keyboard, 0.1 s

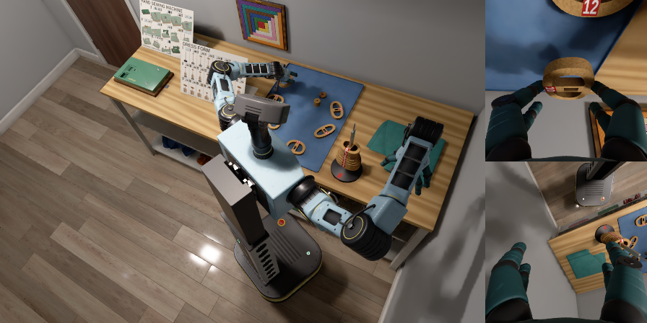R 337 1013 514, 0 100 0, -59 0 80, 112, tips 19 -66 131, 19 66 131, -19 66 131, -19 -66 131. L 9 1411 1343, 27 81 53, -89 0 46, 63, tips 18 42 131, 19 -37 131, -19 -46 131, -19 46 131. Base. Camera 1504, -14 85 51, 99 16 0

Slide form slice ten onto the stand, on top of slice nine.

L> d8 r13 s17 e4 x15
